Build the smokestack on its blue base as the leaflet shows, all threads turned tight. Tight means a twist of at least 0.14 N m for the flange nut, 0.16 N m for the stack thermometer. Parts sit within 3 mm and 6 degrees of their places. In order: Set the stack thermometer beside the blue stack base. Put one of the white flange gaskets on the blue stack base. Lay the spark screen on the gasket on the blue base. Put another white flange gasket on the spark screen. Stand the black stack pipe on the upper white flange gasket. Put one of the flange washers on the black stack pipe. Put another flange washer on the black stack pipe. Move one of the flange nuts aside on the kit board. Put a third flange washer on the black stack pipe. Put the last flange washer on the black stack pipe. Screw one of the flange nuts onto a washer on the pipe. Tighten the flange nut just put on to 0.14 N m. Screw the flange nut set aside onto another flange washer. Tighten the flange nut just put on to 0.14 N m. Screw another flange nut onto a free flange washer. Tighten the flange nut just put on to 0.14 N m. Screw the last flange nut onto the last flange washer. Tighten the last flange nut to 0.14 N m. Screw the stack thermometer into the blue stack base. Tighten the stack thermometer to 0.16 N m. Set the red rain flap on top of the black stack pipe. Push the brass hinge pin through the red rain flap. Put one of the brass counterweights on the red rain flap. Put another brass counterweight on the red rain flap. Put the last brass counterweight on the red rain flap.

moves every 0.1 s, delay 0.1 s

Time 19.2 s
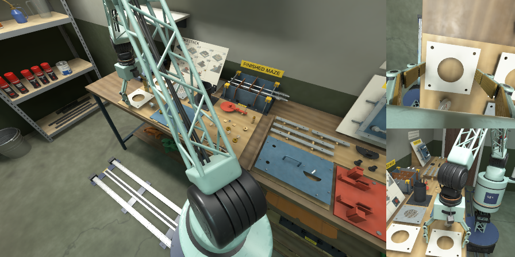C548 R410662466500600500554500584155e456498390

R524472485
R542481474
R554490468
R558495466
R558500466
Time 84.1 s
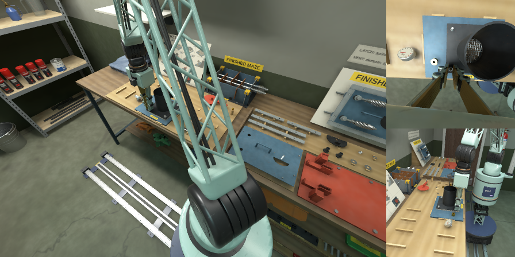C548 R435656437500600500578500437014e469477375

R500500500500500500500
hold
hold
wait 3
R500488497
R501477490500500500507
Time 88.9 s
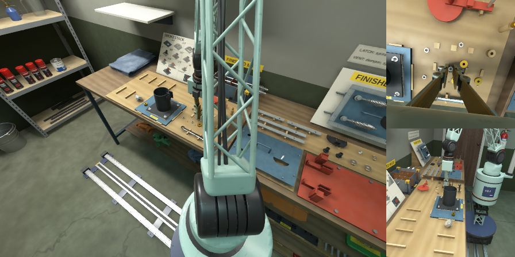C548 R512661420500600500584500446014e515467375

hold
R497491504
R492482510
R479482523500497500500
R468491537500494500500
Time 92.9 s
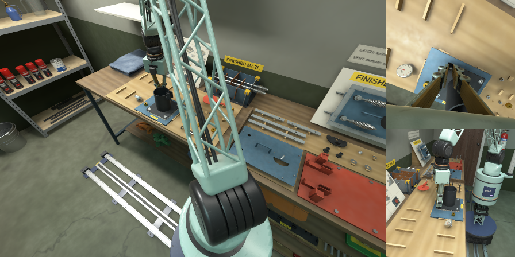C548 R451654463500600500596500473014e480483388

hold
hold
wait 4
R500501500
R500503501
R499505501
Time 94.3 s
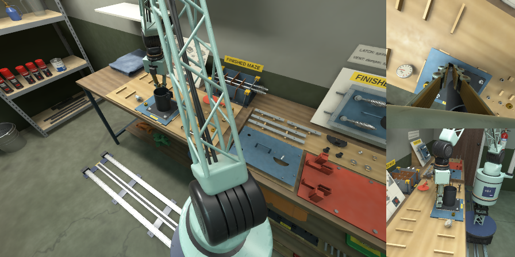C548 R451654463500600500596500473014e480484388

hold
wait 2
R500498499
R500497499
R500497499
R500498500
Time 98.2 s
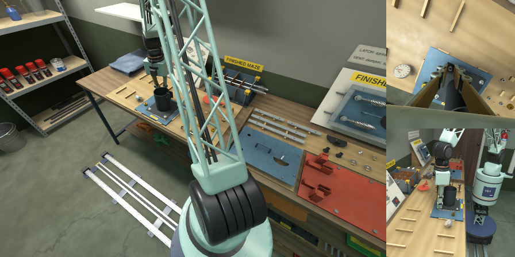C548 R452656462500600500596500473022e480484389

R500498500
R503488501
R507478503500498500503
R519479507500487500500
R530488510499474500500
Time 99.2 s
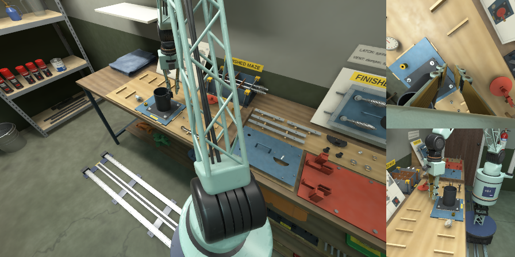C548 R473649464499600500593501536025e495477385

R528500461500462499500
R522500457500462499500
R515501454499461499500
R506501451499462498500
R499501451499462498500
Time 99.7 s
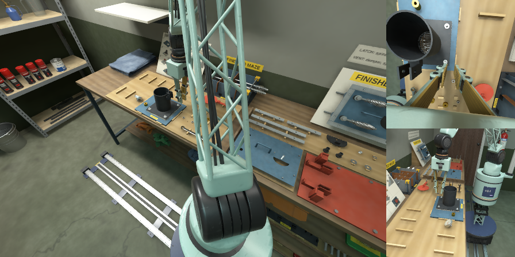C548 R485650443499600501548499588025e501468374

R495501453498464499500
R494504460498467499500
R495508473498478499500
R497511486498491500500
R499511496
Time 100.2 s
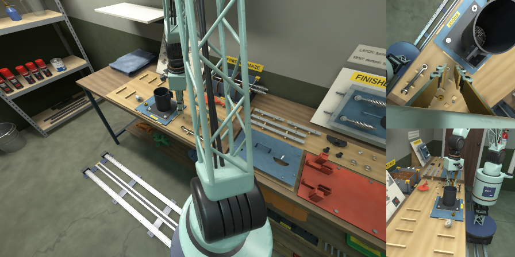C548 R483652423500600502496498600025e498464368

R499507498
R499503499
hold
hold
hold
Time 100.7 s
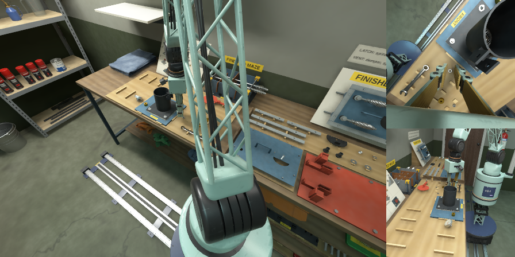C548 R483655422500600500497500600025e498465370

hold
R504503500500506500500
R509507500500512500500
R511512500500515500500
R509514500500513500500
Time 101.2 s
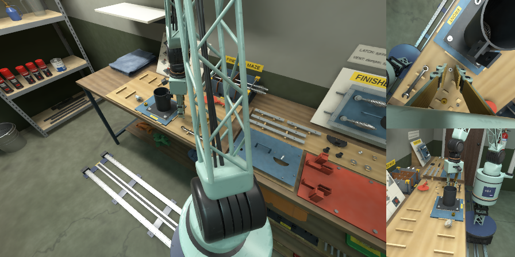C548 R486657422500600500510500599025e499467372

R505514501500508500500
R502512501
R500507500
hold
R500500500501500500476
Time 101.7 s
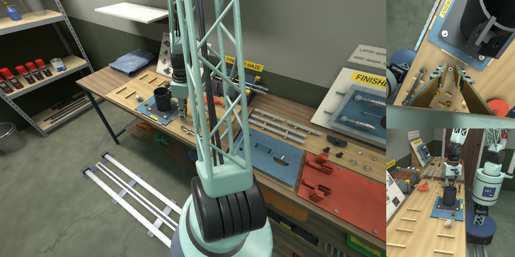C548 R487662422500600500518500598024e499470377

hold
hold
hold
hold
hold
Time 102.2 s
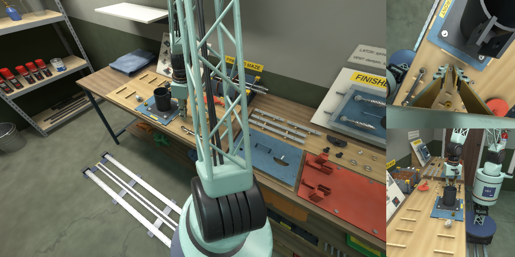C548 R487662422500600500518500598012e499469376

hold
hold
R497490498500499500500
R494482496500496500500
R491482494500484499500
R488491494499472499500
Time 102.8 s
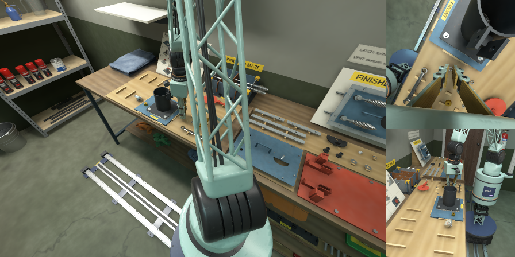C548 R486657422500600501513499599012e498466371

R485495492499465500500
R482495490500463501500
R481495489500463501500
R480495489499463501500
R480495491499463501500
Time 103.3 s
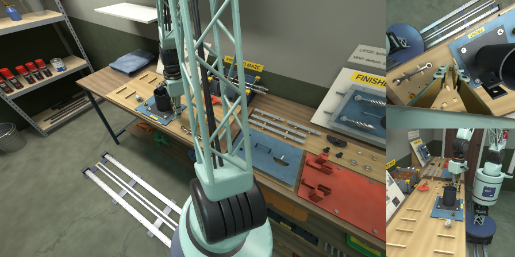C548 R477654416500600501450500587012e493464366

R480494493499463501500
R480494496499463501500
R479494499499463501500
R481495505500463501500
R484495510500463501500
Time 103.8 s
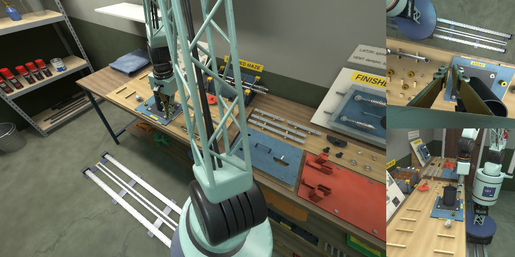C548 R467651414500600500407500536012e488463362

R487497512500465501500
R490499511500469501500
R493504508500481501500
R496508505500492501500
R498508503
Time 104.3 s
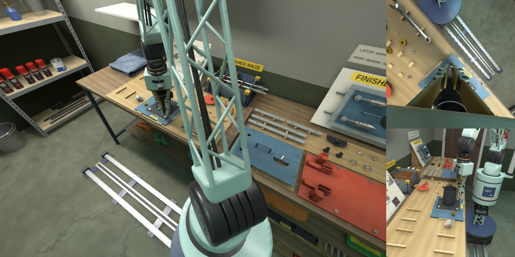C548 R461651419500600499401500486012e485465366

R499504502
R500501501501500500500
hold
hold
hold
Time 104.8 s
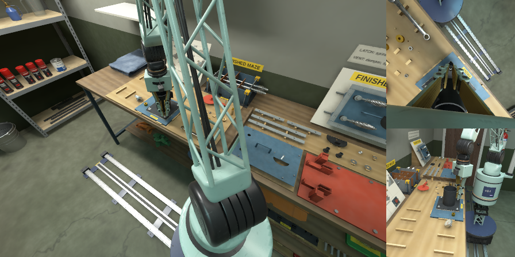C548 R461653420500600500401500486012e485466366

hold
R500501500
R500502500
R500503499
R500504500
R500505500
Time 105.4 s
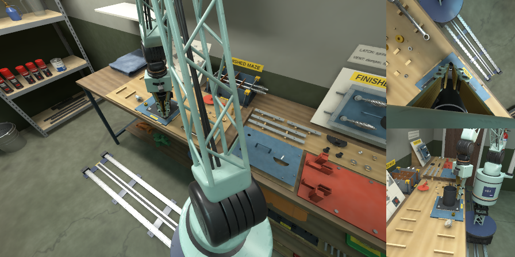C548 R461654419500600499401500486012e484466367

R500505500
R500504500
R500500500
hold
hold
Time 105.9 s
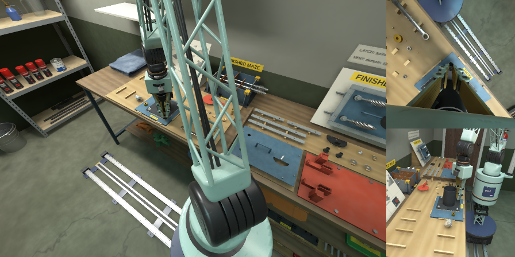C548 R461655420500600500401500486012e484467368

hold
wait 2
R500500500500503500500
R500500500500517500500
R500500500500532499500
R500500500500540500500
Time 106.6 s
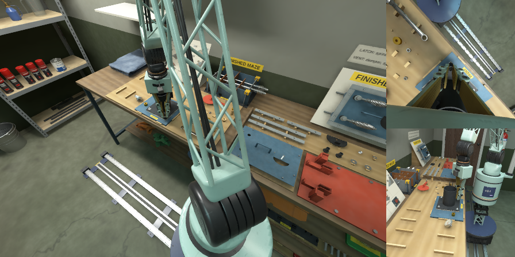C548 R461655420500600500400500502012e484467368

R500500500500541500500
R500500500500541500500
R500500500499541499500
R500500500500542500500
R500500500500542500500
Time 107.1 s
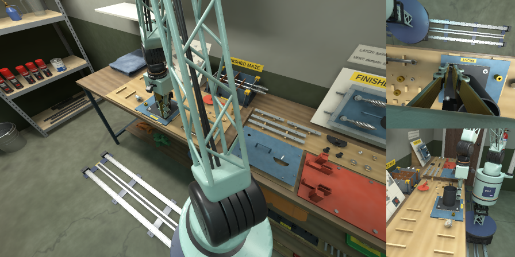C548 R461655420500600499428500570012e484467368

R500500500500541499500
R500500500499541500500
R500500500500541500500
R500500500500541500500
R500500500500541499500
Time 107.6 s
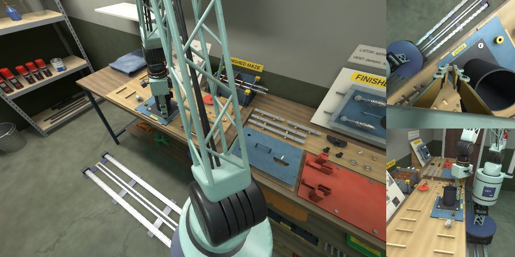C548 R460655420500600500496500600012e484467368

R500500500500542500500
R500500500500542500500
R500500500500541500500
R500500500500541500500
R500500500499541500500
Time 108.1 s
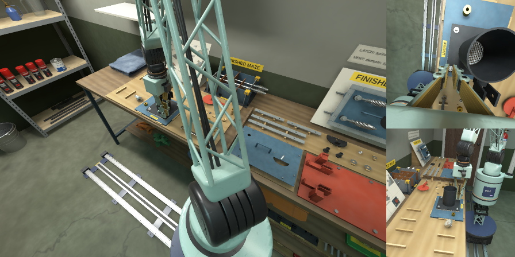C548 R461655420500600500566500575012e484467368

R500500500499542500500
R500500500500542500500
R500500500500541500500
R500500500500541500500
R500500500500541500500
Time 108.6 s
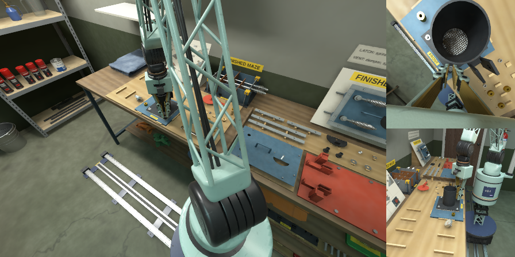C548 R461655420499600499600501509012e484467368

R500500500500542499500
R500500500499542500500
R500500500500541500500
R500500500500541499500
R500500500500541499500
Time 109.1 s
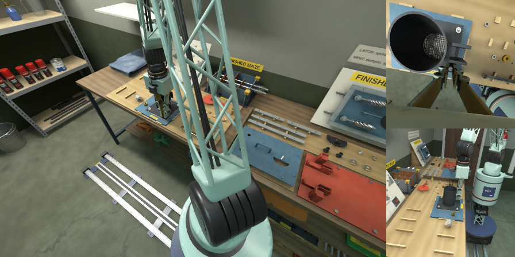C548 R461655420500600500578500438012e483467368

R500500500499542500500
R500500500499542501500
R500500500500542500500
R501500500500541499500
R500500500500541500500
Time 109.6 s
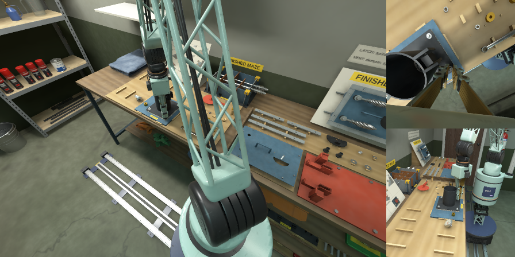C548 R461655420500600500514500401012e484467368

R500500500500542500500
R500500500500542500500
R500500500499541500500
R500500500499541500500
R500500500500536499500
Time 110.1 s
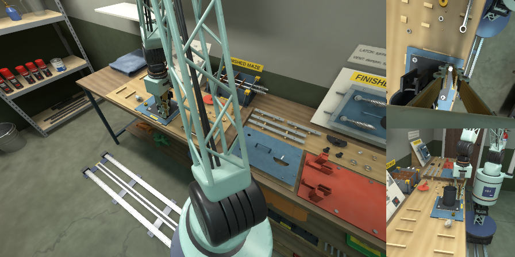C548 R461655420499600499442499419012e484467368

R500500500500521500500
R500500500500507500500
hold
hold
R500500500500501500510
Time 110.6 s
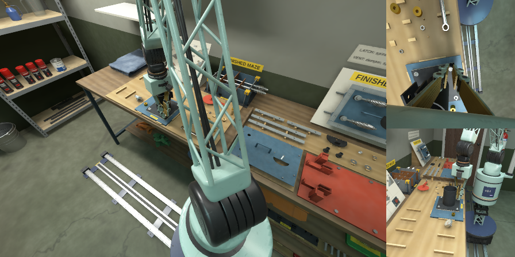C548 R461655420500600500422499437012e484467368

R500500500500501500507
hold
hold
hold
hold
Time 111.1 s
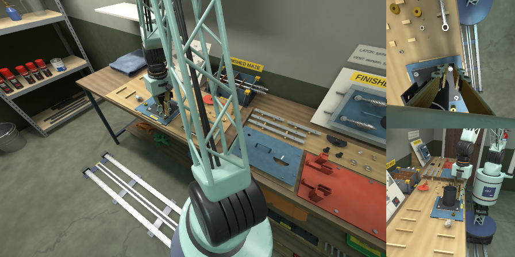C548 R461655420499600500422499438019e484467368

R500500500500495499500
R500500500501479499500
R499500500501465500500
R500500500500459500500
R500500500500457500500
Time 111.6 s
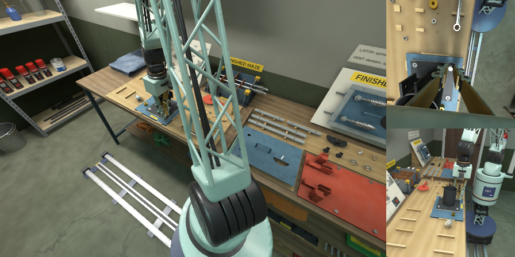C548 R460655420500600500455500411019e483467368

R500500500500457500500
R500500500500458500500
R500500500499458500500
R500500500499458500500
R500500500500458500500
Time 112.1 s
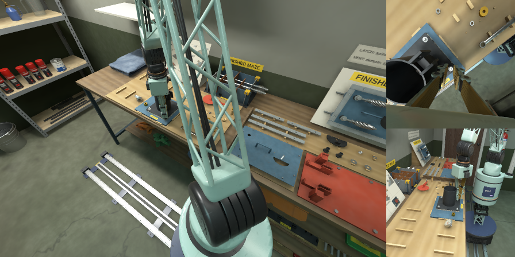C548 R461655420500600500530500405019e483467368

R500500500500458500500
R500500500500458500500
R500500500500458500500
R500500500500458500500
R500500500500457500500
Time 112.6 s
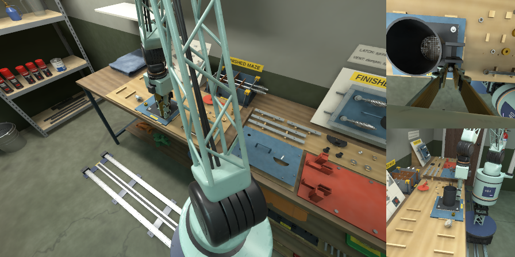C548 R461655420500600500584500446019e483467368

R500500500500457500500
R500500500500458500500
R500500500500458500500
R500500500500458500500
R500500500500458500500
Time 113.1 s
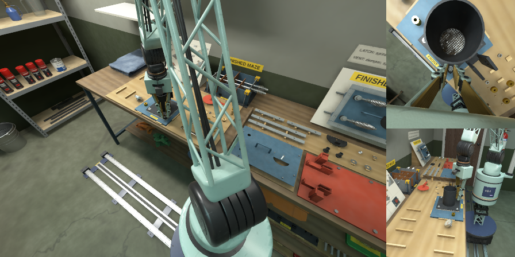C548 R461655420500600500596500528019e483467368

R500500500500458500500
R500500500500458500500
R500500500500458500500
R500500500500458500500
R500500500500458500500
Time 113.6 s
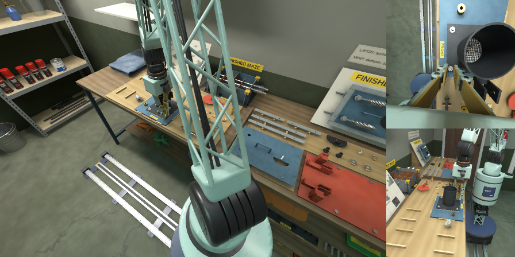C548 R460655420500600500555500583019e483467368

R500500500500458500500
R500500500500458500500
R500500500500458500500
R500500500500458500500
R500500500500458500500
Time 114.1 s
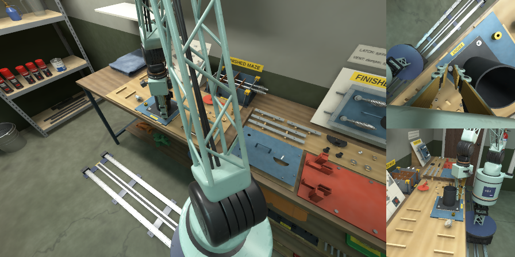C548 R460655420500600500474500597019e483467368

R500500500500457500500
R500500500500457500500
R500500500500458500500
R500500500500458500500
R500500500500466500500
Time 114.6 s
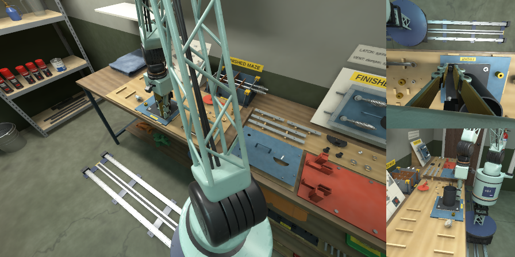C548 R460655420500600500414500551019e483467368

R500500500500482500500
hold
hold
R500500500500500500481
hold
hold
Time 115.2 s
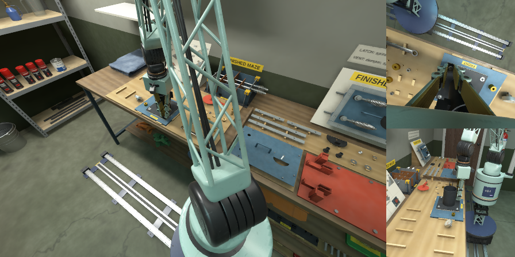C548 R460655420500600500407500536017e483467368

hold
hold
hold
R500500500500508500500
R500500500500524500500
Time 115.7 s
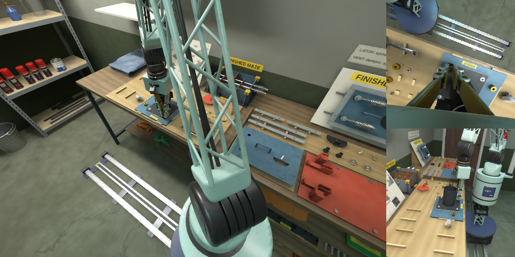C548 R461655420500600500407500537012e483467368

R500500500500537500500
R500500500500542500500
R500500500500542500500
R499500500500543500500
R499500500500542500500
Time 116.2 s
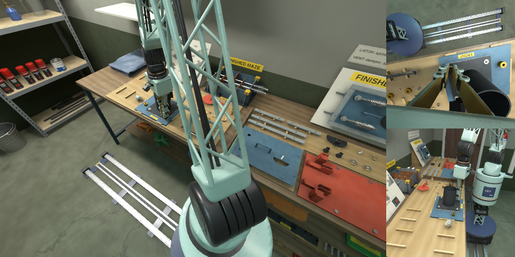C548 R461655420500600500451500587012e483467368

R499500500500542500500
R500500500500542500500
R500500500500543500500
R500500500500543500500
R499500500500542500500
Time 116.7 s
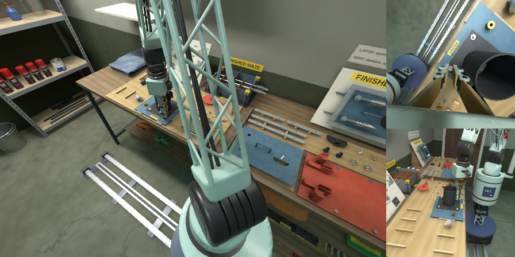C548 R461655420500600500527500596012e483467368

R499500500500542500500
R499500500500542500500
R500500500500542500500
R500500500500542500500
R500500500500542500500
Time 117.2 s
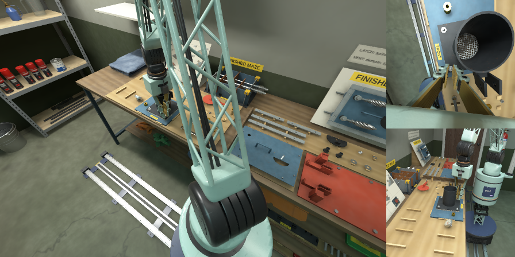C548 R461655419500600500586500550012e483467368

R500500500500542500500
R500500500500542500500
R500500500500542500500
R500500500500543500500
R500500500500543500500
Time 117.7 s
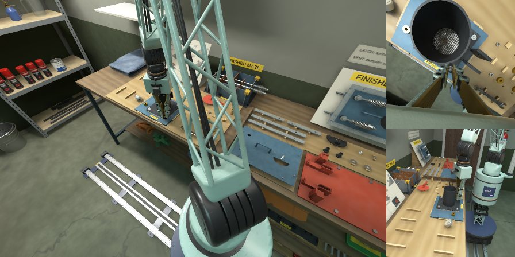C548 R461656419500600500597500476012e483467368

R500500500500542500500
R500500500500542500500
R500500500500542500500
R500500500500542500500
R500500500500542500500
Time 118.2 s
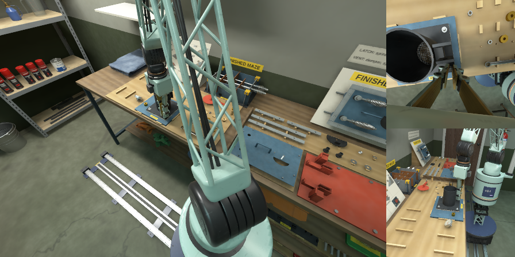C548 R461656420500600500552500415012e484467368

R500500500500543500500
R500500500500542500500
R500500500500542500500
R500500500500542500500
R500500500500542500500
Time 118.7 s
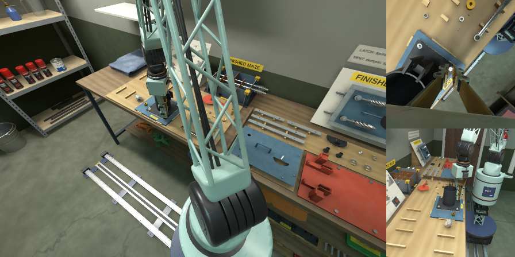C548 R461656420500600500478500403012e484467368

R500500500500542500500
R500500500500542500500
R500500500500532500500
R500500500500515500500
hold
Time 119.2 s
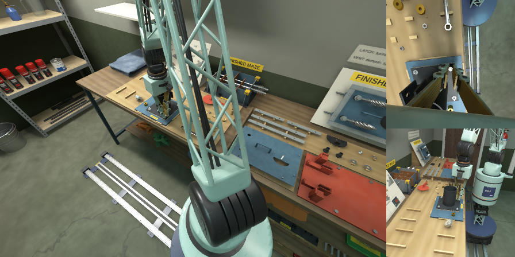C548 R461656420500600500422500437012e483467368

hold
R500500500500500500510
R500500500500500500507
hold
hold
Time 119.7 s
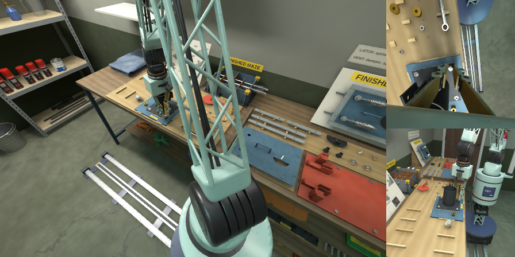C548 R461656420500600500422500438019e483467368

R500500500500496500500
R500500500500481500500
R500500500500466500500
R500500500500459500500
R500500500500458500500
